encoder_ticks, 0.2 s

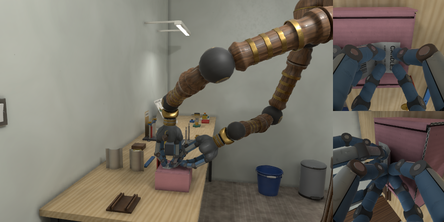R joints 58 25 -117 105 -30 -68 -64, 652 -5 113, 84 1 -54, -40 69 -60, 4, tips 0 -12 177, 12 0 177, 0 12 177, -13 0 176. L joints 16 71 -106 74 73 -69 -69, 717 -4 102, 3 0 -100, 68 73 2, 24, tips 0 23 179, 21 1 178, 0 -21 178, -23 0 179. Torso joints 524. Base. Camera 475 1147 514, 21 -97 -14, -98 -21 0
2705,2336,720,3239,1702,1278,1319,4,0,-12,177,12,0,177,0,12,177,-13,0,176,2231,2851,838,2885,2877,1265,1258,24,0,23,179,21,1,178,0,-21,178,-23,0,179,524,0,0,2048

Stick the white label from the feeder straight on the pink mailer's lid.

2705,2336,721,3239,1703,1278,1318,0,0,-9,176,8,0,175,0,7,174,-9,0,175,2230,2846,836,2879,2874,1269,1255,25,0,23,179,22,0,179,0,-23,179,-24,-1,179,524,0,0,2048
